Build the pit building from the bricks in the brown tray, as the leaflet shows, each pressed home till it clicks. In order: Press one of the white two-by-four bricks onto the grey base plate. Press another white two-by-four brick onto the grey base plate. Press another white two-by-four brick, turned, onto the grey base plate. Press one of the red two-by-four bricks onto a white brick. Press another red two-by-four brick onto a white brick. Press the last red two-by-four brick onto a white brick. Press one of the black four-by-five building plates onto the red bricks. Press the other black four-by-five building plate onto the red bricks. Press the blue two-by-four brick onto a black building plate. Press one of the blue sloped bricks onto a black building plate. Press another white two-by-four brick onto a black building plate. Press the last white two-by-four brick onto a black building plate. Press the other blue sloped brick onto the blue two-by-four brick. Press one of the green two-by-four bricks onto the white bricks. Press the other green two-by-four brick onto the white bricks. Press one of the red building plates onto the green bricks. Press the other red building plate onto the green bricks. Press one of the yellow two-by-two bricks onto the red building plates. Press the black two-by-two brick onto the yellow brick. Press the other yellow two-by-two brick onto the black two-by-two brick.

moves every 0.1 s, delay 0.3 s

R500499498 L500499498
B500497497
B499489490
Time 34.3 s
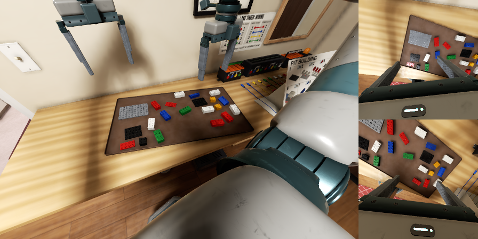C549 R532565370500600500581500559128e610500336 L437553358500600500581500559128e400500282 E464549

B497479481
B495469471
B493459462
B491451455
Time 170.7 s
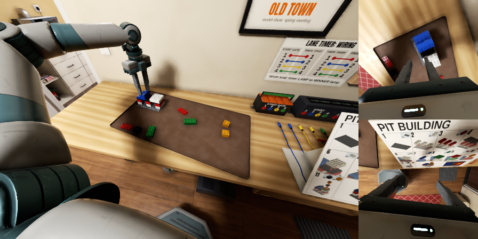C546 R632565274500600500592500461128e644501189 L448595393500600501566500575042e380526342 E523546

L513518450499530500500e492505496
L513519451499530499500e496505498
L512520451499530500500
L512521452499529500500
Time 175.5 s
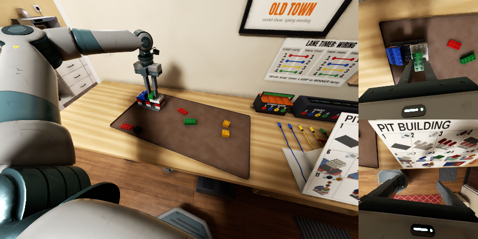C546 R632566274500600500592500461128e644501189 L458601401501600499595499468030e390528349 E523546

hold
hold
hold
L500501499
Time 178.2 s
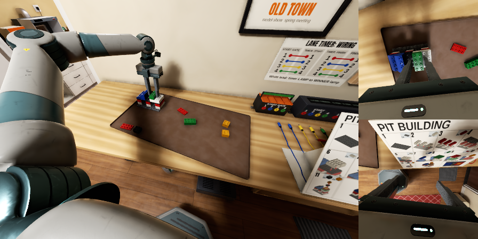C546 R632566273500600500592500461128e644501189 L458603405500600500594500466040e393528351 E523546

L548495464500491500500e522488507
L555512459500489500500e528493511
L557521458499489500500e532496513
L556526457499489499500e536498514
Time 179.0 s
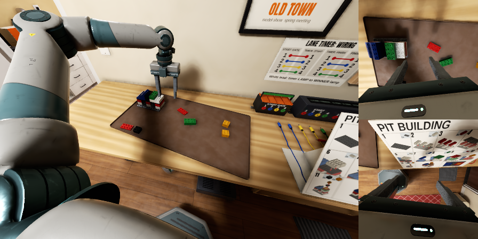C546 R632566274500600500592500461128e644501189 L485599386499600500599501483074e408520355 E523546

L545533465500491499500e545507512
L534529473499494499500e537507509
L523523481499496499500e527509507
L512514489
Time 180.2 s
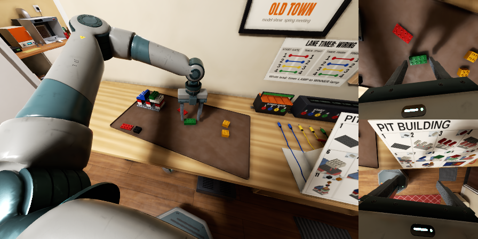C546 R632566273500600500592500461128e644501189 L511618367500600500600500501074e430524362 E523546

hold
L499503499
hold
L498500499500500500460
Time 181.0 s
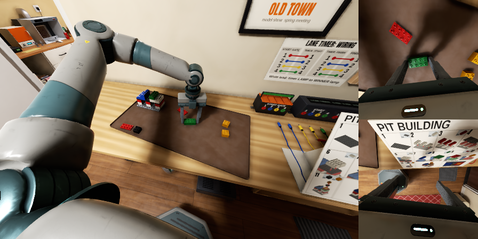C546 R632566273500600500592500461128e644501189 L511623367500600500600500501063e431527363 E523546

L499499499500500500490
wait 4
L497487501500498500500
L494475503500496500500
L485467511500488500500
L474468519500481500500e475484491
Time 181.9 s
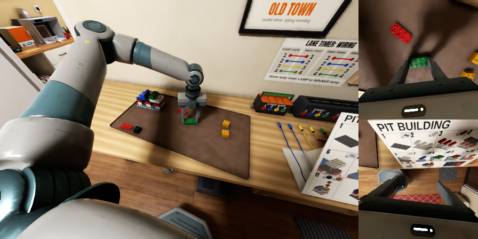C546 R632566273500600500592500461128e644501189 L511623367500600500600500501062e431527363 E523546

L465472526500474500500
L462475529500471500500
L461478530500470500500
L460480530500470500500
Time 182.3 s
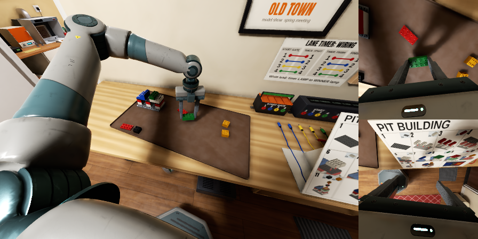C546 R632566273500600500592500461128e644501189 L506613371500600500599500515062e423521360 E523546

L460481530500470500500e472494490
L460482530501470500500
L460482530501470500500
L460484530500469501500
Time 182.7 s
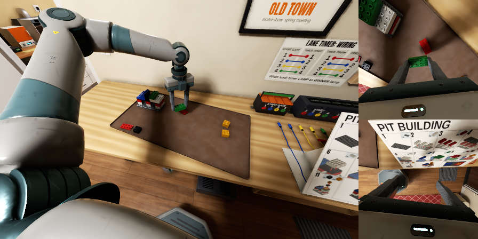C546 R632566273500600500592500461128e644501189 L495607380500600500590500544062e415520358 E523546

L460485531500469500500
L460488531500470501500e484499493
L462493529501472500500e486500494
L467499525501475500500
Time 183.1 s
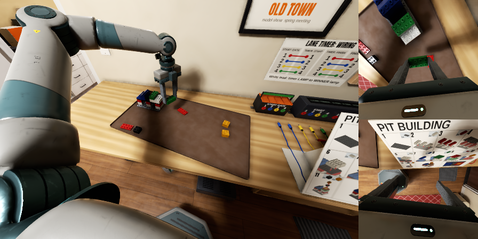C546 R632566273500600500592500461128e644502189 L480601392500600500566500575062e404519353 E523546

L477508516501483500500
L488515508500491501500
L496514502
hold
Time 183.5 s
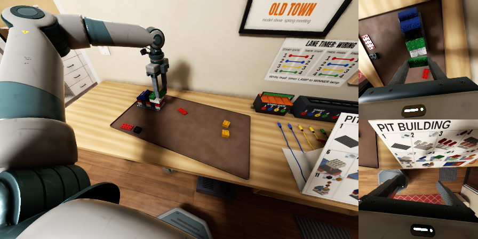C546 R632566273500600500592500461128e644502189 L468599401501600500539500592062e399519351 E523546

hold
hold
hold
L497501500
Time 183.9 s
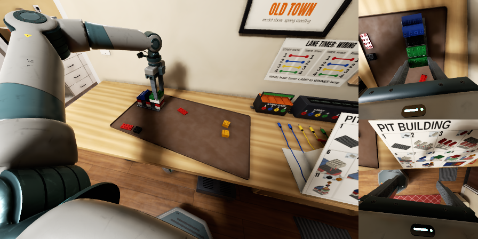C546 R632566273500600500592500461128e644501189 L467603402500600500534500594062e399521352 E523546

L496502500
L496502500
L497502499
L498502499
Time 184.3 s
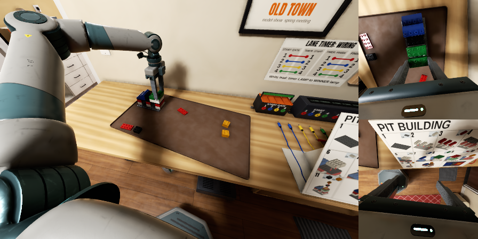C546 R632566273500600500592500461128e644501189 L467603402500600500534500594062e399521352 E523546

L499503499
L499505499
L499508499
L499511499e499512503
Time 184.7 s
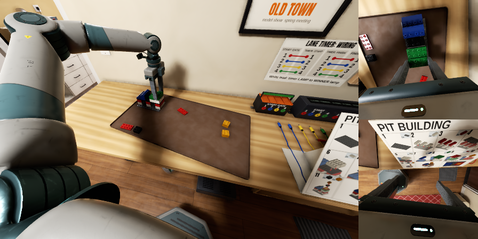C546 R632566273500600500592500461128e644501189 L466604403500600500534500594062e399522352 E523546

L499515499e498516504
L499516499
hold
hold
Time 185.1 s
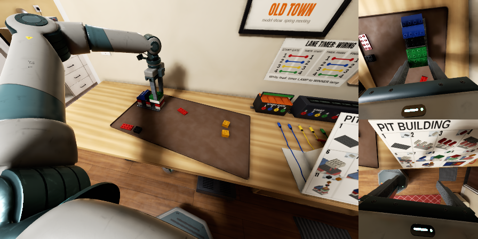C545 R632566274500600500592500461128e644502190 L466605403500600501534500594062e398524353 E523546

hold
L499507499
L499502499
L499501499
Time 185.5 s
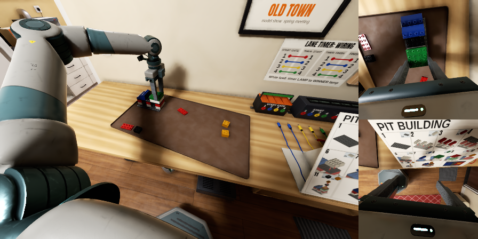C545 R633566274500600500592500461128e644501190 L466606404500600500534500594062e398525354 E523546

L499500499500500500510
hold
L499499499
hold
L499495498
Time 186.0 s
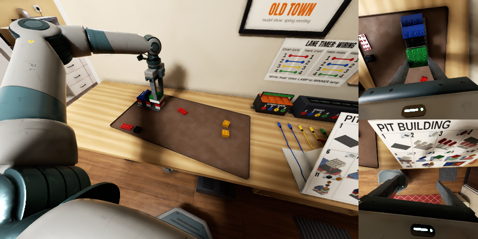C546 R633566274500600500592500461128e644501189 L466606403500600500534500594072e398525353 E523546

L499484499
L498471498500501499500
L493463492500508500500
L485465483500516500500
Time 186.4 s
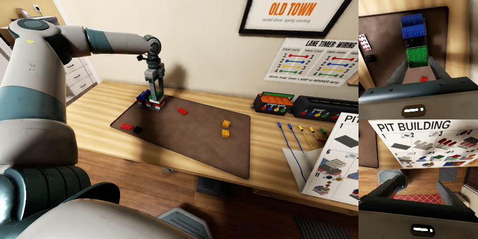C546 R632566273500600500592500461128e644501189 L466605403500600500534500594072e398524352 E523546

L477477474500524500500
L470491468500530500500e466504481
L467501466499533500500e464509480
L466507464499535500500e463513479
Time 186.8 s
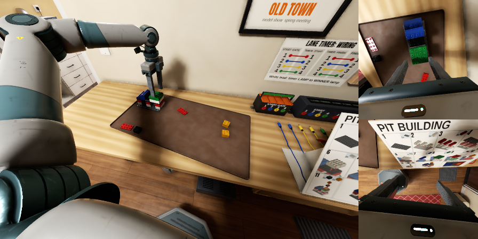C546 R632566273500600500592500461128e644501189 L463595400500600501544500590072e392522348 E523546

L467510464499535500500
L467512464500534500500
L468514465500534501500
L468515465500534501500
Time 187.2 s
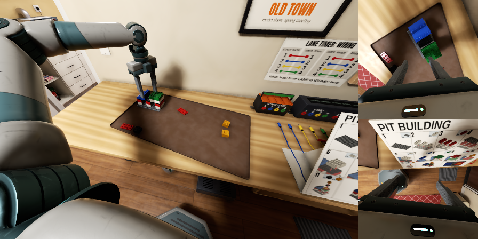C546 R632566274500600500592500461128e644501189 L453595389500600500574499567072e379526341 E523546

L468517465499534501500
L468519465499534500500
L468522465499533500500
L469525466500532500500
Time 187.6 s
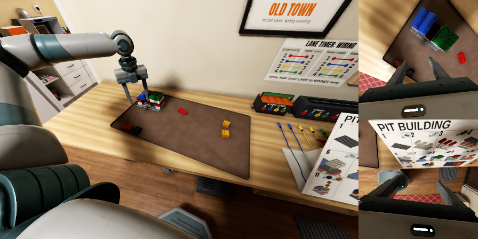C546 R633566274500600500592500461128e644502189 L443599379500600501593499537072e370532335 E523546

L471528468500530501500
L475529472500526501500
L482528479499519501500
L488525487499512500500
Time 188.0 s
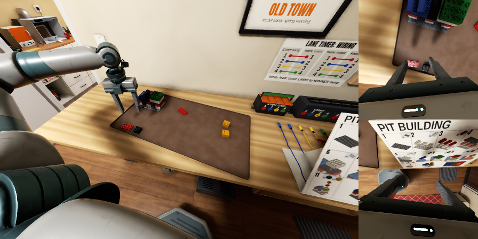C546 R633566274500600500592500461128e644501189 L432607366501600501600499495072e356544322 E523546

L494517493
L498508497500503500500
hold
hold
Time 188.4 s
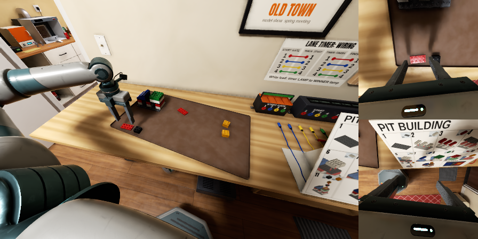C545 R633566274500600500592500461128e644501190 L426617360500600500596500474072e352549317 E523546

hold
L500501498500500500503
L500503498
L500510498
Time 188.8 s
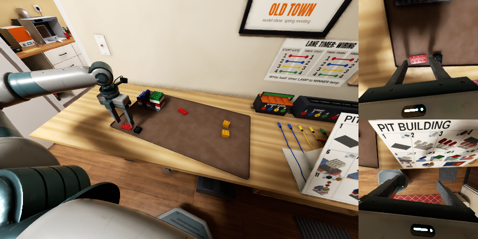C545 R633566274500600500592500461128e644501190 L426618359500600500596500472072e352549316 E523546

L500516499
L500518499
L499516500
L499510499
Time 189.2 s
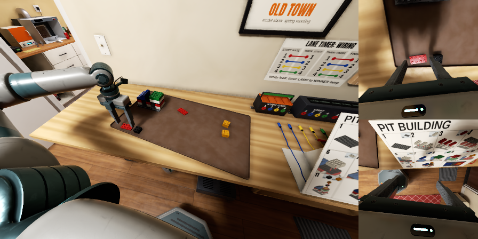C545 R633566274500600500592500461128e644501190 L426619359500600500596500472075e352550316 E523546

hold
hold
L500499499500500500460
L500499499500500500460
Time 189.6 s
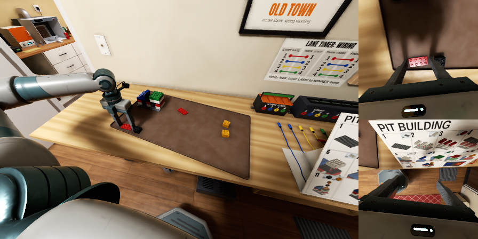C546 R633566274500600500592500461128e644501190 L426625359500600500596500472075e352551317 E523546

L500499499500500500460
hold
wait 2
L500499500500500500460
L500499500501500500490
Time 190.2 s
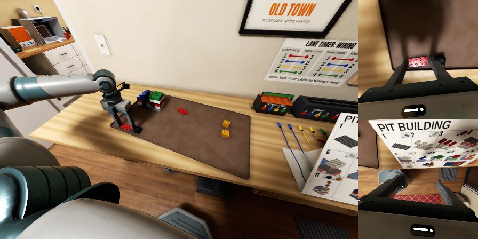C546 R633566274500600500592500461128e644501190 L426625359500600500596500472074e352551317 E523546

L500499499501500500490
L499499499500500500490
hold
hold
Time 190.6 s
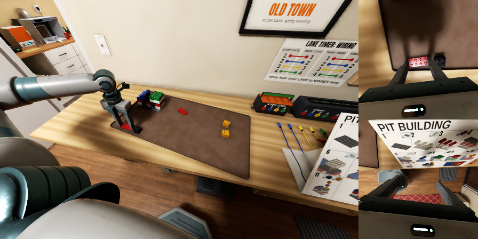C546 R633566274500600500592500461128e644501190 L426625359500600500596500472063e352551316 E523546

hold
hold
hold
L505486504
L511473512e512482515
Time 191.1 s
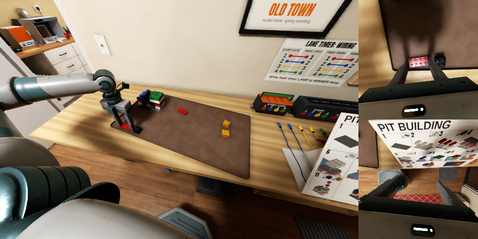C546 R633566274500600500592500461128e644501190 L425625359500600500596500472063e352551316 E523546

L523462526500501500500e521471528
L533458538500502500500
L541458547
L546460551501503500500
L548463553e554463545
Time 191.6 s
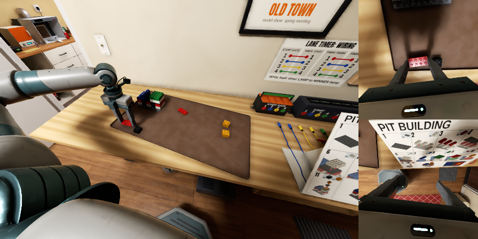C545 R633566274500600500592500461128e644501190 L430617365500600500596500472063e358543324 E523546

L548467554501503500500e557465542
L547473553
L544481550501503500500
L534493539
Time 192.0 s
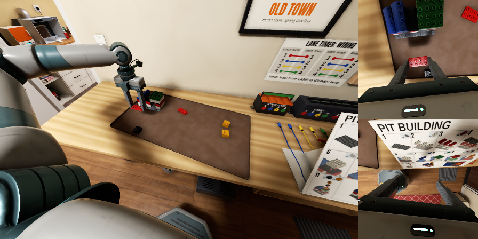C546 R633566274500600500592500461128e644501189 L445604382500600499595500469063e375531339 E523546

L524503527
L512507515
L504505506
hold
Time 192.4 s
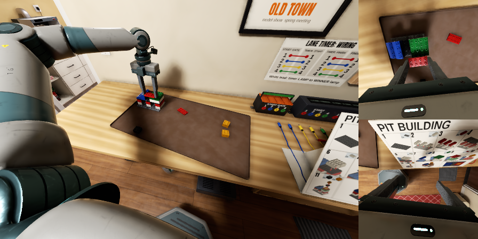C546 R632566274500600500592500461128e644501189 L458599397499600499594500466063e390526349 E523546

hold
hold
hold
L500501500
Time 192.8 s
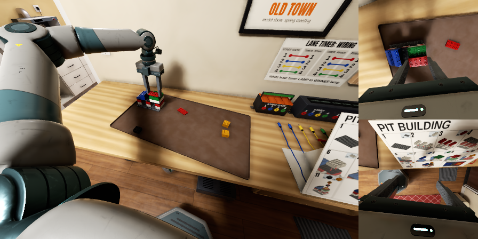C546 R632566273500600500592500461128e644501189 L460600400500600500594500466063e392526350 E523546

L500502500
L500504499
L500504499
L499506499
L499508499
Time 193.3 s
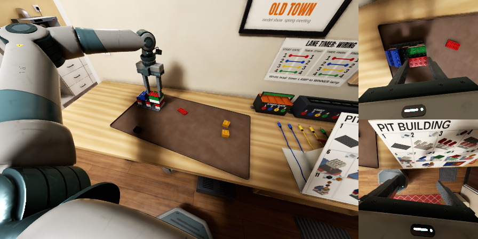C546 R632566274500600500592500461128e644501189 L461601400500600500594500466063e392527350 E523546

L499513499
L499518499
L499519499e501505502
hold
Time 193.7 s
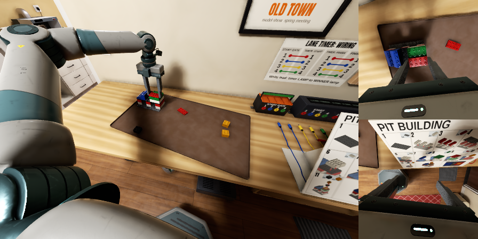C545 R632566274500600500592500461128e644501190 L461602401500600500594500466063e392528351 E523546

hold
hold
hold
L499509499
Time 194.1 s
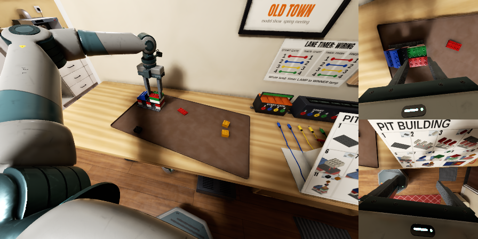C545 R633566274500600500592500461128e644502191 L461603401500600501594501466063e392528352 E523546

L499503499
L499501499
L499500499500500499510
hold
hold
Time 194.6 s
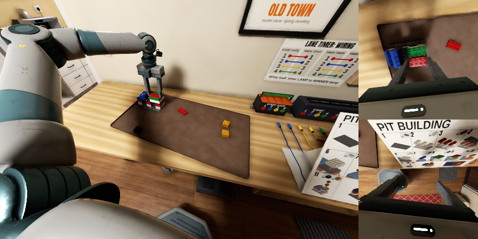C545 R633566274500600500592500461128e644501190 L461603401500600500594500466063e392527351 E523546

hold
L499496498
L499485499
L502474499500501500500
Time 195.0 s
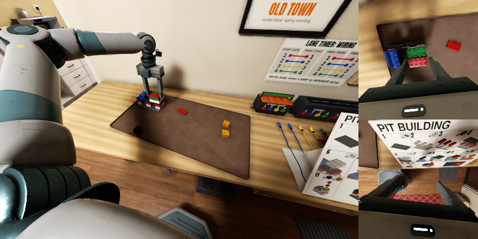C546 R632566274500600500592500461128e644501189 L461603400500600500594500466073e392528350 E523546

L517469495500506500500
L534473491500511500500e526483508
L549486487500515501500e538486514
L556498486500518501500e543490516
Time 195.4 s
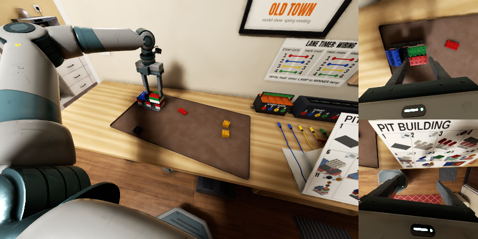C546 R632566273500600500592500461128e644501189 L462597400501600500593499464073e392525350 E523546

L559510485500519500500e545497518
L558518485500519500500
L555528486500517499500
L550535487500516499500
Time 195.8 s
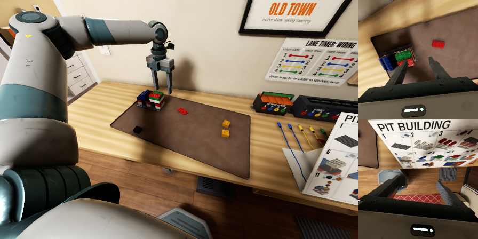C546 R632566274500600500592500461128e644501189 L479594396499600500585501447073e405521354 E523546

L540542490500513499500
L530545492500510499500e528519512
L518540495e519518509
L509532497
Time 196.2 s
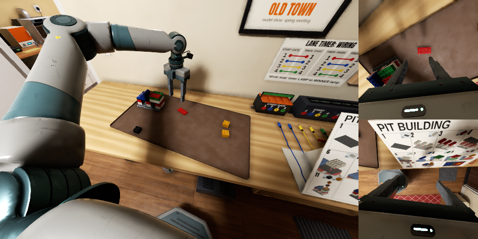C546 R632566273500600500592500461128e644501189 L495603392499600500575500434073e415523359 E523546

L502519498
hold
L499502499
L499500499500500500500
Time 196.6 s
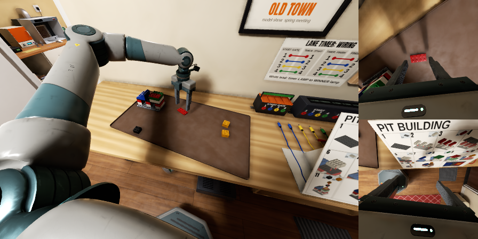C546 R632566273500600500592500461128e644502189 L501617391500600500570500429073e423530362 E523546

hold
hold
L499509500500501500500
L499518500
L499521500
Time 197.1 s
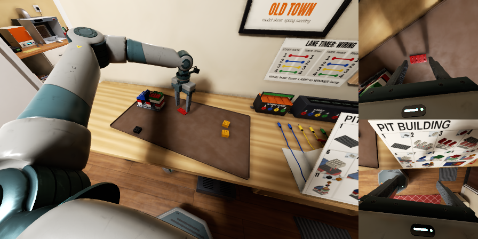C546 R632566273500600500592500461128e644502189 L501618391500600500570500429073e423531363 E523546

L499517500
L499510500
hold
hold
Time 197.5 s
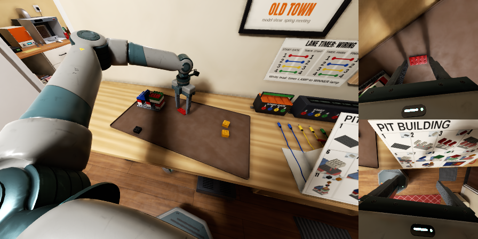C546 R632566273500600500592500461128e644502189 L501622391500600500570500428073e423533363 E523546

L499499499500500500460
L499499499500500500460
L499499499500500500460
L499499499500500500490
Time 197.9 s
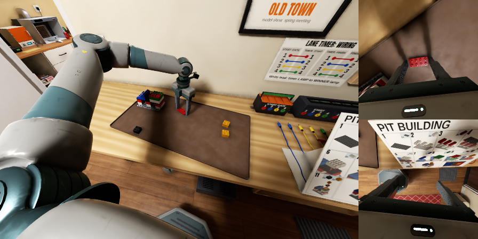C546 R632566273500600500592500461128e644502189 L501625391500600500570500428073e424535364 E523546

L500499499500500500490
L500499499500500500490
hold
hold
hold
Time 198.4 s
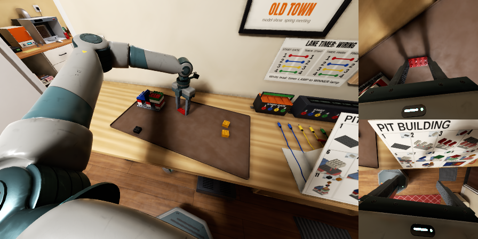C546 R632566273500600500592500461128e644502189 L501625391500600500570500428063e424535364 E523546

hold
L498486500
L496472501501499500500e497485496
L489456504501497499500e490477493
L481447507500494500500e486474491
L470446513500490500500e478477489
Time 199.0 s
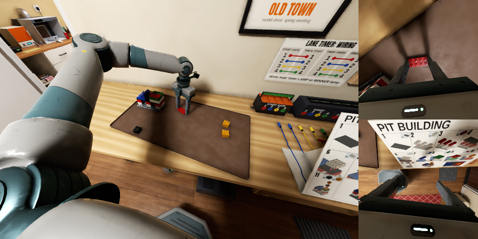C546 R632566273500600500592500461128e644501189 L501622391500600500570500428063e423533363 E523546

L462450517499487500500e475480488
L454459520499485500500
L450467522500483500500
L446476524500482501500
